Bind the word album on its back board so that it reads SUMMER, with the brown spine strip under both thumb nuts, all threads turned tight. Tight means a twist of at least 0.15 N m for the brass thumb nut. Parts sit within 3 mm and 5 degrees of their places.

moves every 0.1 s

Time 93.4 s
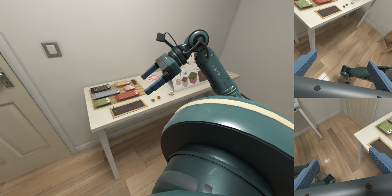C536 R497553345423563490489502599110e584573324 L431562270547561564586486450110e391584186

hold
R500497500 L500497500
R500491500e500491500 L500491500e500491500
R500483500e500483500 L500483500e500483500
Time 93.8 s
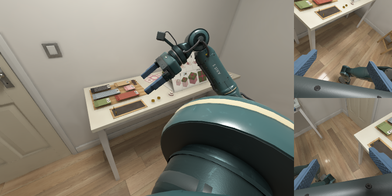C536 R497551345423563490489502599110e584572325 L431561270547561564586486450110e391584186

R500476500e500477501 L500476500e499477501
R500474500e499476502 L500474500e498476502
R500477500e500477501 L500477500e499477501
R500481500e500480499 L500480500e500480500
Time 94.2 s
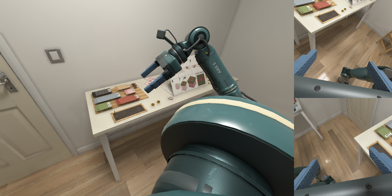C535 R497548345423563489487502599110e585569328 L433557269546561565587486452110e395581185

R500481500e500481500 L500480500e500480500
R500482500e500482499 L500482500e501482499
R500489500e501486496 L500489500e503487496
hold
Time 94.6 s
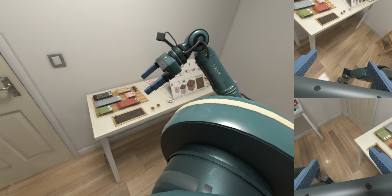C535 R499550344423563489488502599110e586570325 L434559268546561564586486451110e395581184

R500500500
hold
hold
hold
B501499500
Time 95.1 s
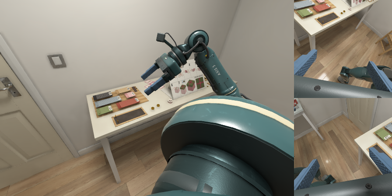C535 R499551344423563489488502599110e587570324 L434560268546561564586486451110e396582184

B502496502
B505492504
B508488505
B510484507
